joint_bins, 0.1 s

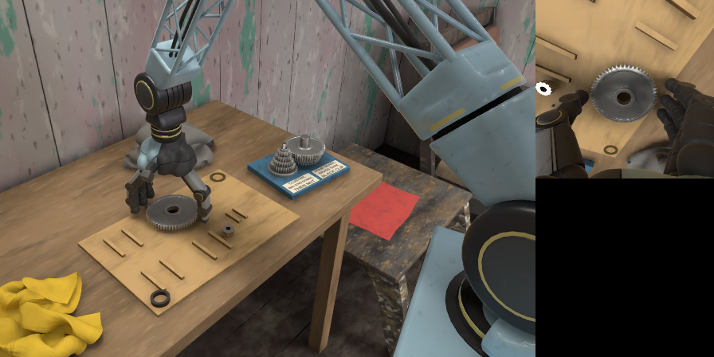R joints 23 51 2 97 -3 32 -25, 710 -247 799, 0 0 -100, 99 11 0, 125, tips 0 -75 176, 30 75 179, 0 73 178, -30 73 178. Torso joints 523. Camera 170 457 1483, 33 -75 -57, -90 -44 5

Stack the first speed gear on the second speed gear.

128 128 128 128 128 128 128 182 128 128 128 128 126 128 128 125 128 128 125 128 128
